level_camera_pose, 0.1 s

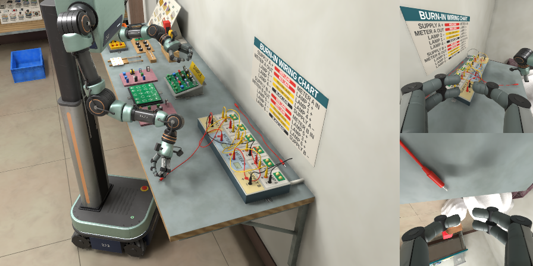R -181 1130 1258, -34 81 -48, 50 -28 -82, 18, tips 0 -18 130, 12 17 131, -12 17 130. L -63 874 1803, 66 32 -68, -72 0 -70, 18, tips 0 18 129, 12 -17 131, -12 -17 130. Base. Camera 1197, 0 59 81, 100 0 0
R455783564466581452550472418018t500500500i500500500m500500500 L484718701566532432428500430018t500500500i500500500m500500500 B500500500

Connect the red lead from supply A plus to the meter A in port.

R455783564466581452550473418018 B506539501
